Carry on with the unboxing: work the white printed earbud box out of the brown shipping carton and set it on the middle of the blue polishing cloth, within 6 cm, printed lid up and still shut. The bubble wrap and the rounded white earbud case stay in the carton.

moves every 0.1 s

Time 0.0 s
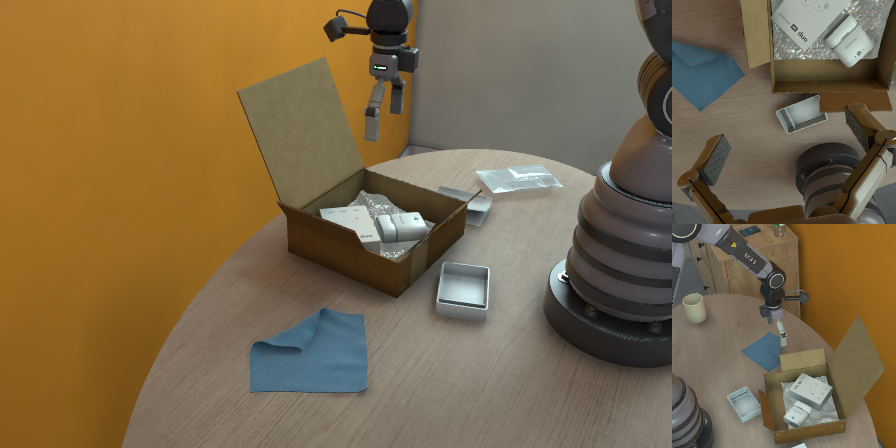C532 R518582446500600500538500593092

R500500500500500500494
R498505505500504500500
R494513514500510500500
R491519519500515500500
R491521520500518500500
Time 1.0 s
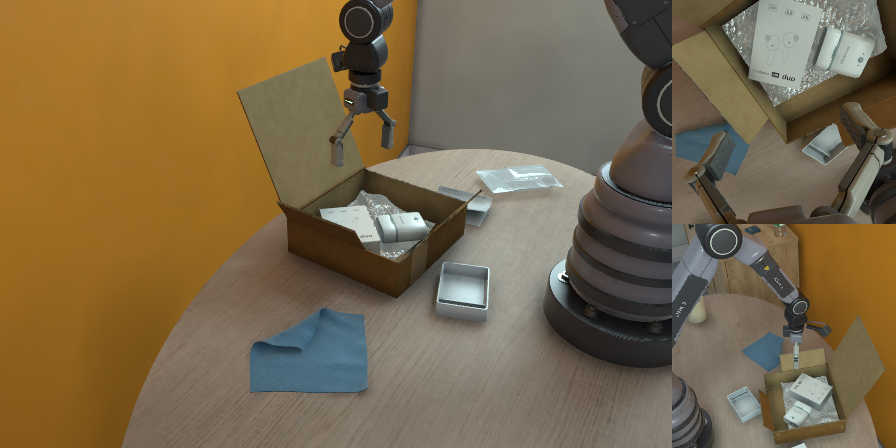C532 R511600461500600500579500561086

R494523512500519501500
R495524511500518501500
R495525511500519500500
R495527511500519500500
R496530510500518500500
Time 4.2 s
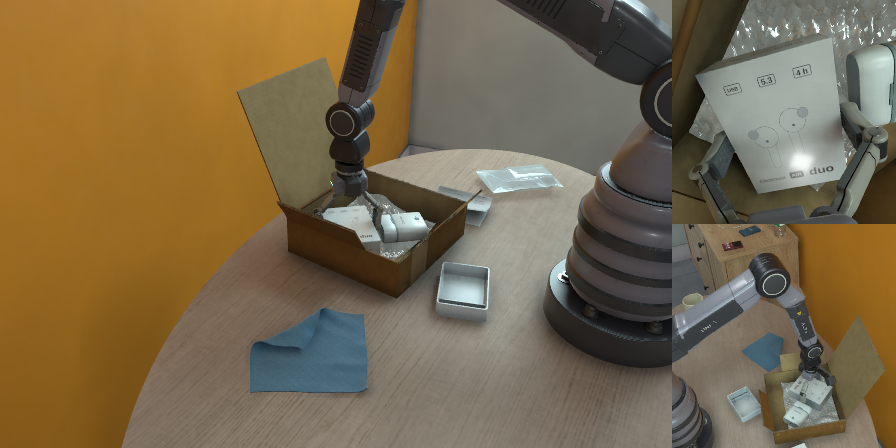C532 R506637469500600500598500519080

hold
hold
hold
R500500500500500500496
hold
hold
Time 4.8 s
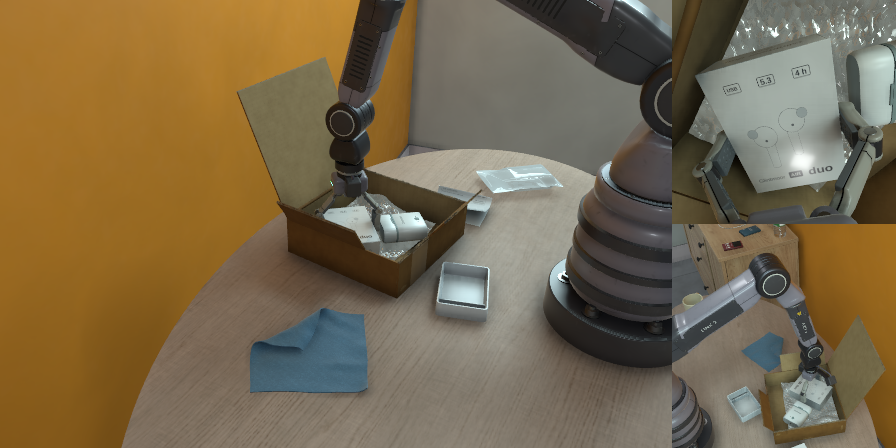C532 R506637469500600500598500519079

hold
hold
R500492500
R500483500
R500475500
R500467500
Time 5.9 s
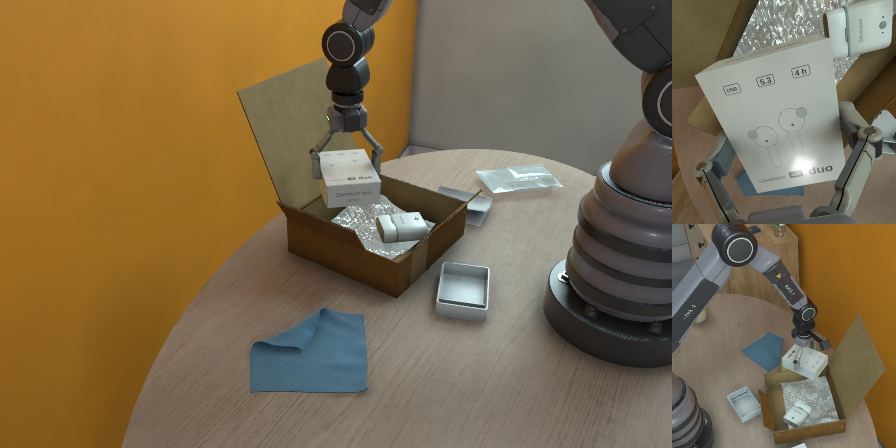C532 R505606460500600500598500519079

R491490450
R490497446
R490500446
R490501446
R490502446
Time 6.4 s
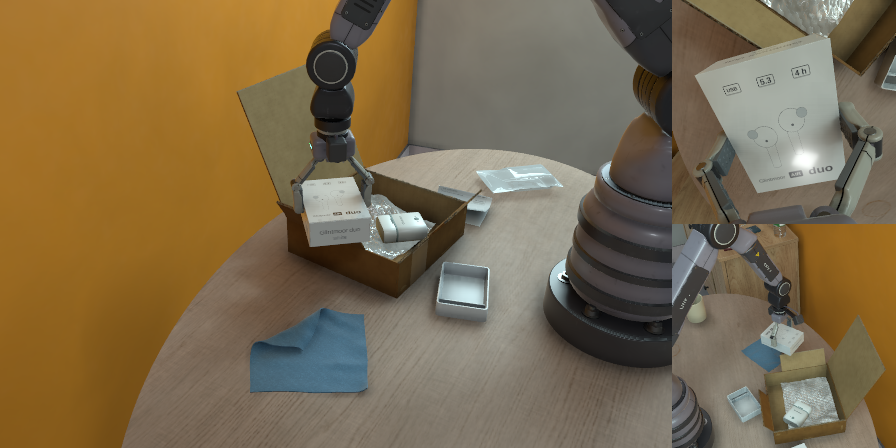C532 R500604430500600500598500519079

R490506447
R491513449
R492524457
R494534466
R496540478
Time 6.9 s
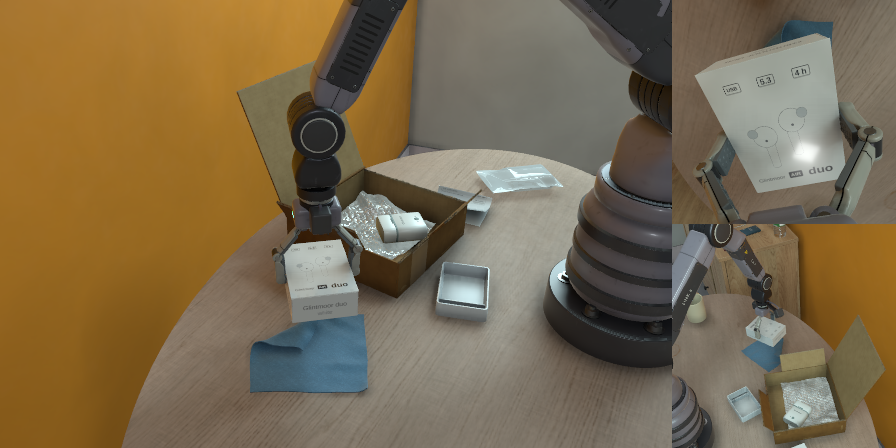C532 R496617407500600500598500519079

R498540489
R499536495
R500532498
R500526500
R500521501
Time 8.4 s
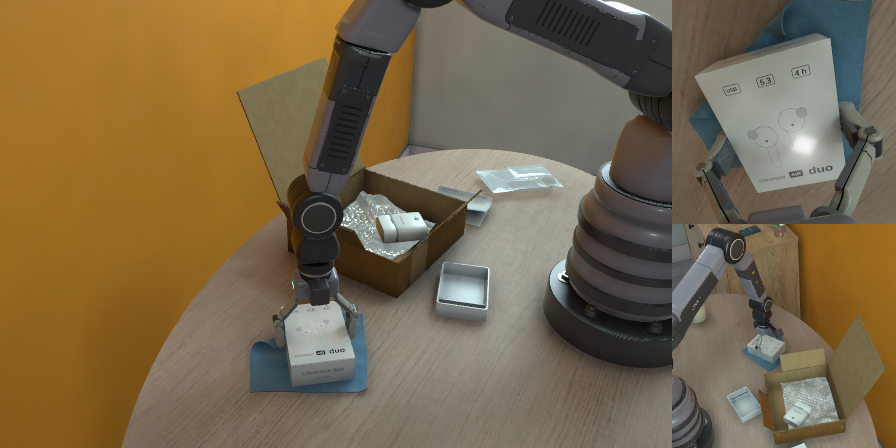C532 R495638405500600500598500519079

hold
R500501500500500500513
hold
hold
hold
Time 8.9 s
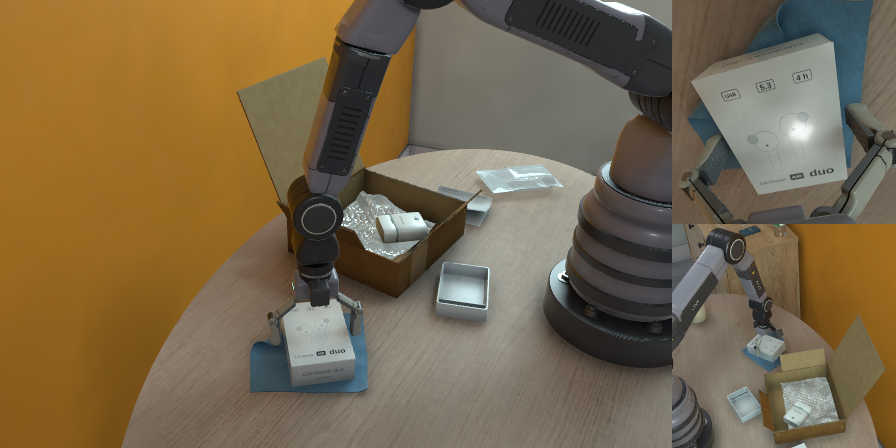C532 R495638405500600500598500519092

R500499500
R500493500
R501485500
R501477500
R499470500
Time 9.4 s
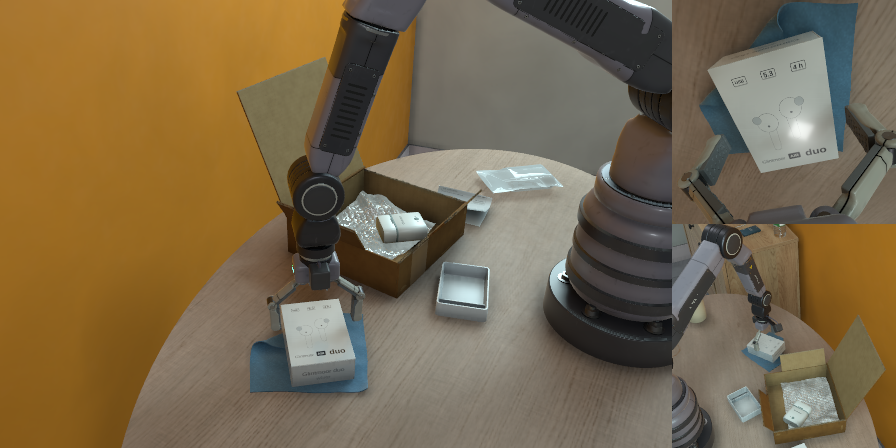C532 R495630405500600500598500519092

R500469500
R500470500
R500474500
R500479500
R500487500
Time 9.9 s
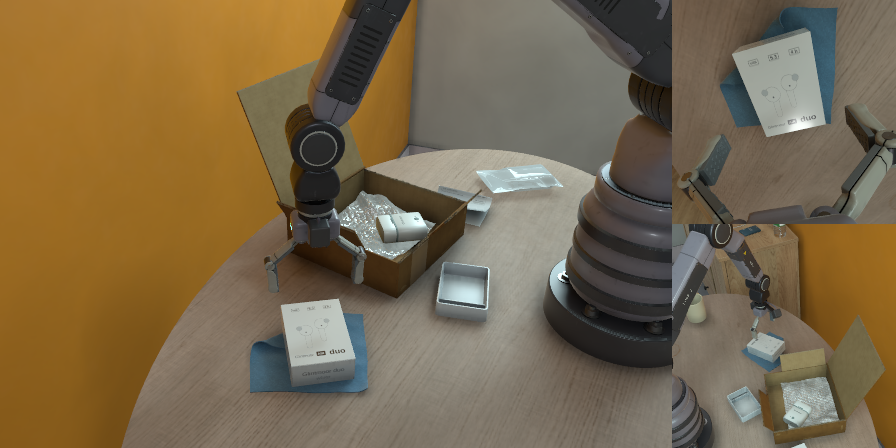C532 R495616405500600500598500519092

hold
hold
R500500500
hold
hold
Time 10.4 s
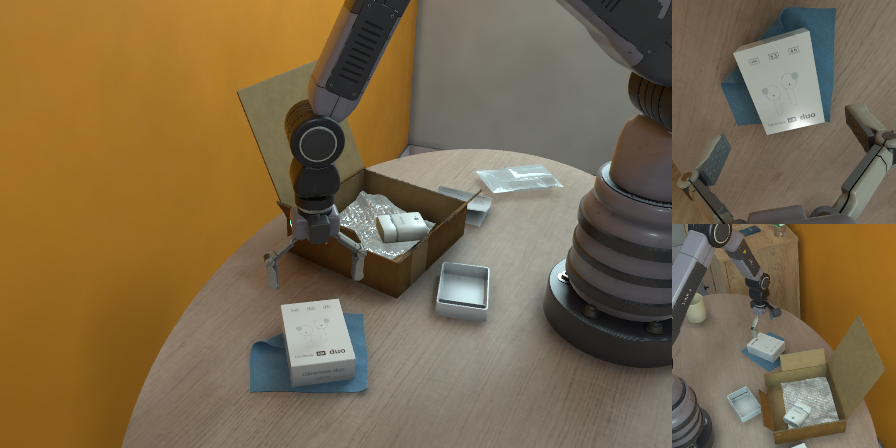C532 R495616405500600500598500519092

hold
hold
hold
hold
hold
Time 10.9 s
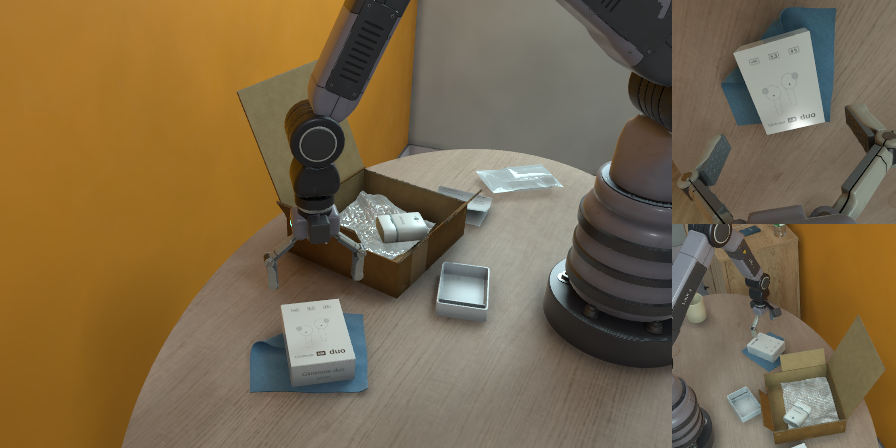C532 R495616405500600500598500519092

done
